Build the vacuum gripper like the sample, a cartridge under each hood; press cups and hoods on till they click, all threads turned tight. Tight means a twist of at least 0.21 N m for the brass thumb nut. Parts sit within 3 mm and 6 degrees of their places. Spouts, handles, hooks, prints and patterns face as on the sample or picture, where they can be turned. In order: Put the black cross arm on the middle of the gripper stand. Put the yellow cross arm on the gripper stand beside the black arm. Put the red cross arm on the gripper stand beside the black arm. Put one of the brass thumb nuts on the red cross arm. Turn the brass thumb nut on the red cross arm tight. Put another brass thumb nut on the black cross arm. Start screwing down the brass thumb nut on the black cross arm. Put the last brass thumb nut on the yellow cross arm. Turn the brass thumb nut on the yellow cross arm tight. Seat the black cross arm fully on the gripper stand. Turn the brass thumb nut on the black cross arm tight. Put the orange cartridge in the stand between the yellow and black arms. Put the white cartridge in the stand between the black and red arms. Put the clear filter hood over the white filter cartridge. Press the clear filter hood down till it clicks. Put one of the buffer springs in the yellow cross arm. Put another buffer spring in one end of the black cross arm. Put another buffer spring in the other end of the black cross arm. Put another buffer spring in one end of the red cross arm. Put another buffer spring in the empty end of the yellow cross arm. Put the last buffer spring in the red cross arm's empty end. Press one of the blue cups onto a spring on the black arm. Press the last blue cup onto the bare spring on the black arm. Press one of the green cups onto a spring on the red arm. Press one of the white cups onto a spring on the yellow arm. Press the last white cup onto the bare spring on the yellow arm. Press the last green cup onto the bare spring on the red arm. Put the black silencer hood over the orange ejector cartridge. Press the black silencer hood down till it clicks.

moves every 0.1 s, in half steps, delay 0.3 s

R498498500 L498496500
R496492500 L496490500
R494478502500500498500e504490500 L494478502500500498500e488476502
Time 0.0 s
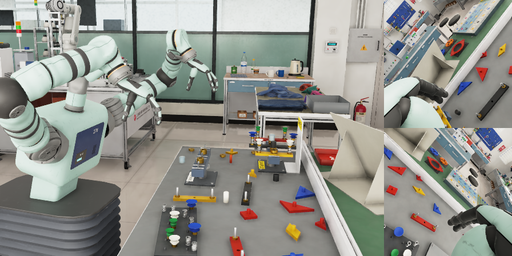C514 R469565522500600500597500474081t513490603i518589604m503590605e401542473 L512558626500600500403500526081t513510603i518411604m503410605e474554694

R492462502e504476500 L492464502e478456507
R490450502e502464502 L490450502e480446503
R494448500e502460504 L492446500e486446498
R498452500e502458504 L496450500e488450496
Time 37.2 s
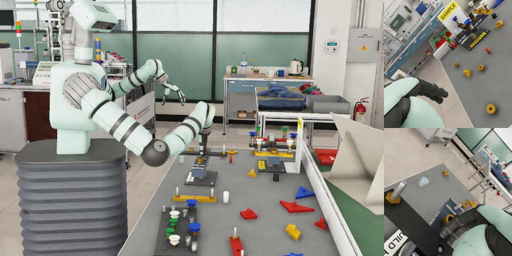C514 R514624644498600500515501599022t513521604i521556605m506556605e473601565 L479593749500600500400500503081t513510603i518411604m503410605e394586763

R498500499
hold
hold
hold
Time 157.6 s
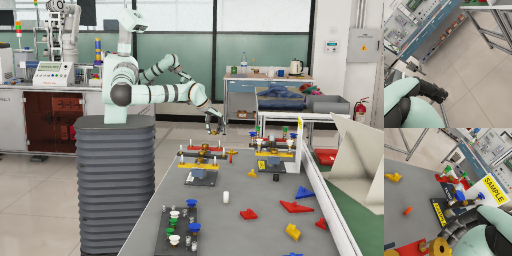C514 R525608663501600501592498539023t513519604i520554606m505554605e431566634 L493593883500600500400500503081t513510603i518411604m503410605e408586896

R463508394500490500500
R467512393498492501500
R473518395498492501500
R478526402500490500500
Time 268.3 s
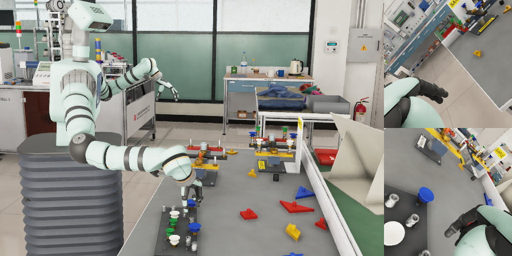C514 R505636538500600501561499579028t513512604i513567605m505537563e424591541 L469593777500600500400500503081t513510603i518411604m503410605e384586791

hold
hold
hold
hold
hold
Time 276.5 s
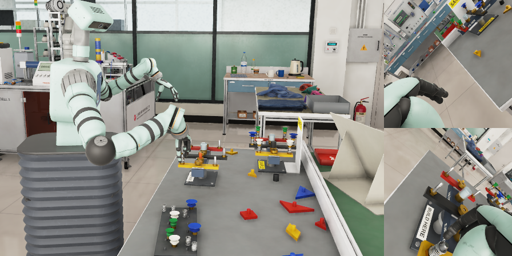C514 R495621617498600503546498589026t513513605i513566605m505538558e434594547 L469593777500600500400500503081t513510603i518411604m503410605e384586791

hold
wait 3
R498494501
R498478501e506498500
R499462496500502500500
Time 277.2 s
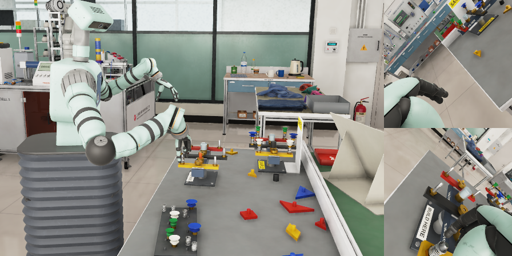C514 R495621617498600503546498589028t513511605i513567605m505536562e434594547 L469593777500600500400500503081t513510603i518411604m503410605e384586791

R499454482500512500500
R500454465500524500500
R499474448500530500500
R501496435498534501500
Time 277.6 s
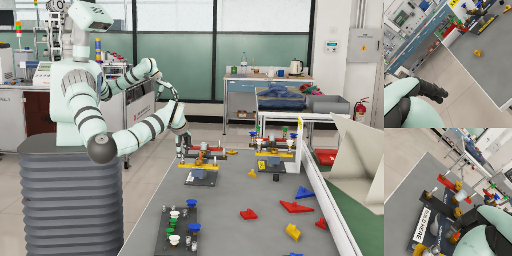C514 R496614616499600503549498587028t513511605i513567605m505536562e435591545 L469593778500600500400500503081t513510603i518411604m503410605e384586791

R502510430498536501500e452496479
R502518430498534501500e452504485
R502522430498534501500e452504487
R503524432498536501500e455506490
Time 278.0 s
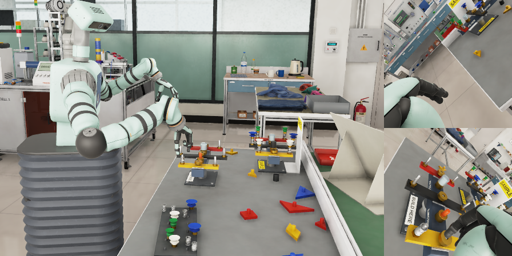C514 R496613603499600503570499572028t513511605i513567605m505536562e427587539 L469593777500600500400500503081t513510603i518411604m503410605e384586791

R503524434498536499500e458508494
R503524434498534499500e464510498
R501526435498534501500e466510500
R502528437498536501500e470512503
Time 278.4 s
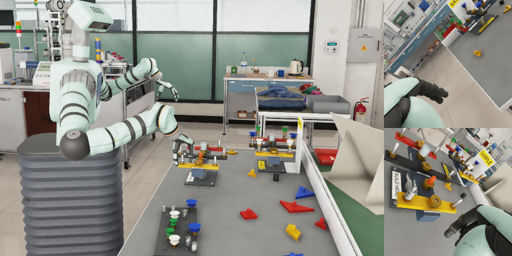C514 R497618588499600502586499551028t513511605i513567605m505536562e416588537 L469593777500600500400500503081t513510603i518411604m503410605e384586791

R501528435496536499500e472516504
R502528437498534499500e475518507
R502530437498534501500
R502530437498534501500
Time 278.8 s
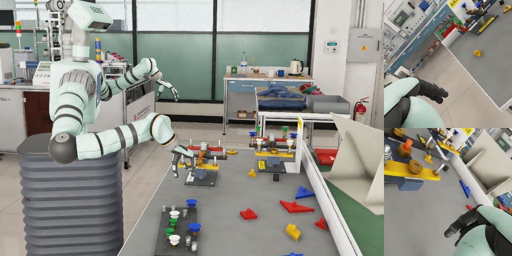C514 R498625573500600501597500526028t513511605i513567605m505536562e409591537 L469593777500600500400500503081t513510603i518411604m503410605e384586791

R503530441498534499500
R502526445498532499500
R500520458498524499500
R499512475498514501500
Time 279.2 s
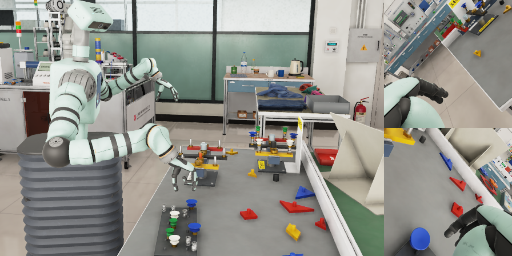C514 R499632559500600501600500500028t513511605i513567605m505536562e405594539 L469593777500600500400500503081t513510603i518411604m503410605e384586791

R499504490500508500500
R499498498
hold
hold
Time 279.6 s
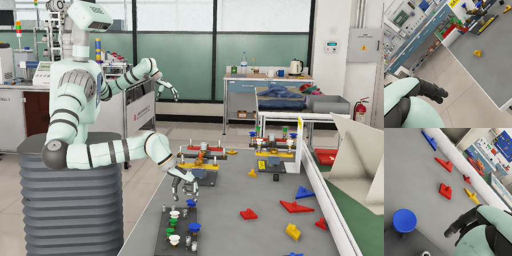C514 R499635553500600500599500487028t513511605i513567605m505536562e404596540 L469593777500600500400500503081t513510603i518411604m503410605e384586791

R498510501t500505500i499495500
R496524499
R496532499t500505500i500495500
R498532501t500505500i500494500
R500526500t500505500i500494500
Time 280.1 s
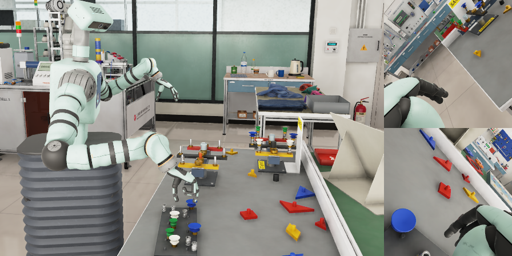C514 R499637553500600500599500487025t513513605i513565605m505536562e403598541 L469593777500600500400500503081t513510603i518411604m503410605e384586791

R498520501t500505500i500494500
R496510501t500505500i500494500
Rt500505500i500494500
Rt500505500i501494500
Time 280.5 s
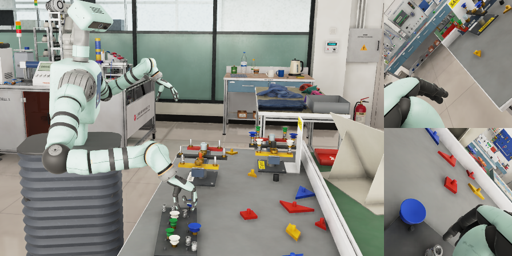C514 R499644553500600500599500487016t513519605i513558606m505536562e403601543 L469593777500600500400500503081t513510603i518411604m503410605e384586791

Rt500505500i501494500
Rt500506500i501494500
R499496498t500506500i501494500
Rt500503499i500497499
